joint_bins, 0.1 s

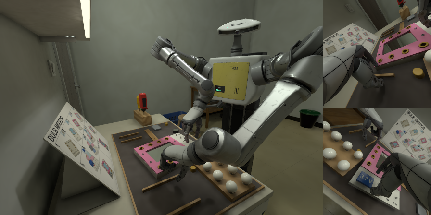R joints 109 24 -105 112 -117 71 -55, 498 38 72, -1 0 -100, 100 -9 -1, 31, tips 13 18 134, 16 83 135, 7 48 73, -11 45 65. L joints 95 46 -134 83 41 31 50, 714 120 49, 7 -25 -97, -27 93 -26, 27, tips 14 -21 134, 16 -81 135, 7 -47 81, -11 -43 71. Torso joints 685. Base. Camera 1000 444 426, -59 -75 -29, -77 63 -5

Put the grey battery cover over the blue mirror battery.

127 138 124 137 123 127 130 81 128 128 128 128 128 128 128 128 129 128 128 129 128 128 128 128 128 128 128 67 128 128 128 128 128 128 128 128 128 128 128 128 128 128 128 128
